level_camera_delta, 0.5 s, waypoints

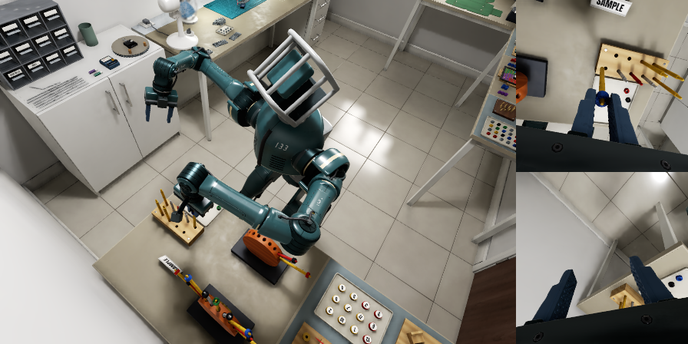R -337 797 809, -27 94 -21, 90 32 28, 67. L -146 792 411, -11 99 7, -80 -13 58, 17. Base. Camera 1036, 5 81 58, 100 -7 0

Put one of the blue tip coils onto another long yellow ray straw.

R500500500 L666446430516501521494 B500500500
